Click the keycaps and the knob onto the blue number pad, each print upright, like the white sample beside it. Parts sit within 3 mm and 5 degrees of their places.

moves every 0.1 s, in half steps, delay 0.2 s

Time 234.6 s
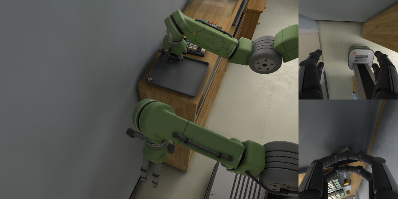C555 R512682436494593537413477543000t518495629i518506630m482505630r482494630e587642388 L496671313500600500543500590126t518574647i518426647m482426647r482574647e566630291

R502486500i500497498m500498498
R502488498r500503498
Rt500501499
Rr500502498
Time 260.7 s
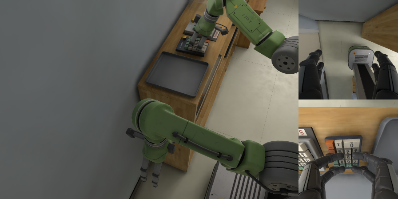C555 R539676445472595513458500409016t518484631i518516631m482515631r482485631e608643387 L496671314500600500543500590126t518574647i518426647m482426647r482574647e566630291

R500502500t500500499i500498498m500499499r500501499
Rt500502498i500496497m500496497r500504497
R500500498t500499500i500499500m500499500r500501500
R500502498t500501500i500497499m500497499r500503499
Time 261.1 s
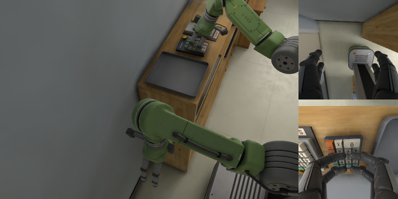C555 R539676446472595513458500409006t518488630i518511630m482511631r482489631e608643387 L496671314500600500543500590126t518574647i518426647m482426647r482574647e566630291

R500504500t500503499i500495498m500495498r500505498
R502508500t500502501i500501501m500501501r500499501
R502514498t500501500i500500501m500499500r500501500
R502520498t500499502i500503502m500503502r500497502
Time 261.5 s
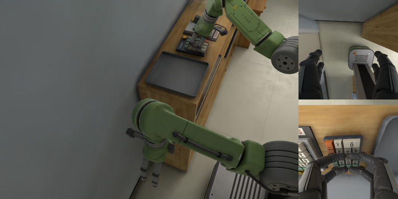C555 R538677446472595513458500409001t518490629i518507628m482507629r482493629e608643387 L496671314500600500543500590126t518574647i518426647m482426647r482574647e566630291

R502530496i500503503
R502538496498500500500t501498504i500504504m500502501
R502538496i500505505
R502536496t500497504i500504504m500499500r500501500
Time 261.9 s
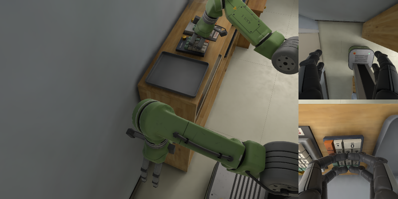C555 R538678446472595514458501409000t518491627i518507627m482510630r482490630e608644387 L496670313500600500543500590126t518574647i518426647m482426647r482574647e566630291

R504526496t500499503i500500503m500496498r500504498
R504514496t500501502i500497501m500493496r500507496
R504500496t500502502i500496501m500493496r500507496
R504488498t500502501
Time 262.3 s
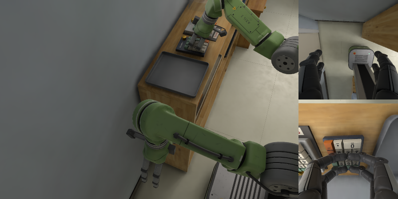C555 R538678446472595513458500409000t518491626i518507626m482508630r482492630e608643388 L496671313500600500543500590126t518574647i518426647m482426647r482574647e566630291

R504484498t500502501i500496500
R504486498t500498502i500505503m500504502r500496502
R504492498t500498502
Ri500504502
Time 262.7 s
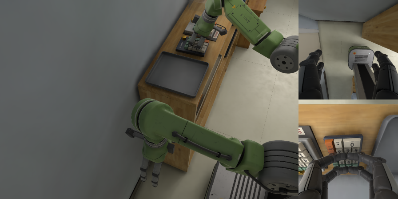C555 R538676446472595512458499409000t518492629i518505628m482506628r482494629e608643388 L496671314500600500543500590126t518574647i518426647m482426647r482574647e566630291

hold
hold
R500486500t500494500i500506500m500506500r500494500
R502472498t500489501i500511500m500511500r500489500
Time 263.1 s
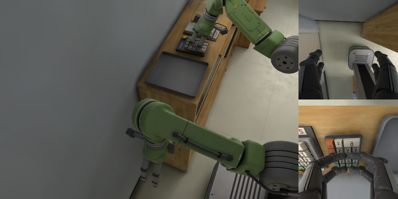C555 R538676446472595513458500409003t518490630i518510631m482510630r482490630e608643388 L496671314500600500543500590126t518574647i518426647m482426647r482574647e566630291

R510458496t500484501i500516500m500516500r500484500
R520450496t500483501i500518501m500518501r500482501
R532440495t500485505i500519508m500518508r500482508
R544436495t500489506i500513507
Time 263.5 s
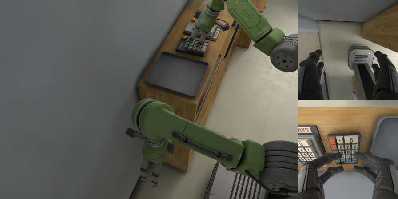C555 R540668445471595513458500409035t518474631i518525631m482525631r482475631e608641388 L496671314500600500543500590126t518574647i518426647m482426647r482574647e566630291

R552438495t500494505
R556446493
R556456493
R554464493
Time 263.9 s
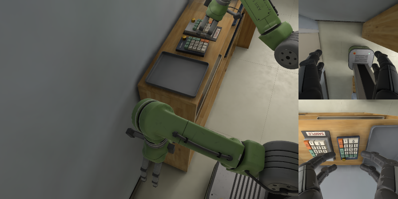C555 R549657445471595513458500409058t518463637i518537638m482537638r482463638e609638388 L496671314500600500543500590126t518574647i518426647m482426647r482574647e566630291

R554476493
R554488493500500498500
R552496493
R544498493
